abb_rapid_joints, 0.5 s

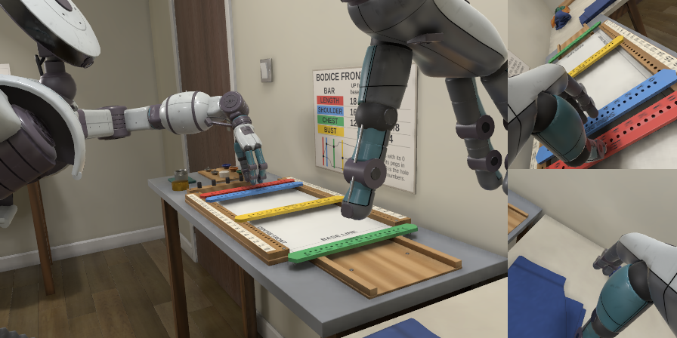R joints 64 137 -45 104 -34 42 150, 479 -709 269, 0 0 -100, 100 0 0, 119, tips 21 -14 152, 30 130 154, 6 130 155. L joints 113 68 -74 105 119 -68 -56, 679 279 56, 4 -8 -100, -7 99 -8, 38, tips 21 -29 153, 30 -87 155, 6 -88 155. Torso joints 278. Camera 224 -984 363, 34 92 -20, 93 -36 -6
T_ROB_R: MoveAbsJ [64.4,136.9,-44.8,104.4,-33.9,41.6,150.5], vmax, fine, tool0;
T_ROB_R: g_MoveTo 119.0;
T_ROB_R: Set_thumb [21.3,-13.6,151.9];
T_ROB_R: Set_index [29.9,129.6,153.6];
T_ROB_R: Set_middle [5.7,130.3,154.5];
T_ROB_L: MoveAbsJ [112.9,68.0,-74.0,104.7,118.6,-67.5,-56.0], vmax, fine, tool0;
T_ROB_L: g_MoveTo 38.2;
T_ROB_L: Set_thumb [21.4,-28.7,153.3];
T_ROB_L: Set_index [30.3,-87.0,154.7];
T_ROB_L: Set_middle [5.9,-87.6,154.5];
Set_torso [278.3];

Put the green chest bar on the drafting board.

T_ROB_R: MoveAbsJ [64.4,136.8,-44.9,104.5,-33.9,41.5,150.4], vmax, fine, tool0;
T_ROB_R: Set_thumb [21.2,-13.5,151.9];
T_ROB_R: Set_index [30.0,129.5,153.6];
T_ROB_L: MoveAbsJ [116.1,57.9,-76.7,107.8,111.8,-62.6,-42.5], vmax, fine, tool0;
T_ROB_L: g_MoveTo 38.4;
T_ROB_L: Set_thumb [21.5,-28.5,153.3];
T_ROB_L: Set_index [30.3,-86.4,154.8];
T_ROB_L: Set_middle [6.0,-87.6,154.9];
Set_torso [279.5];
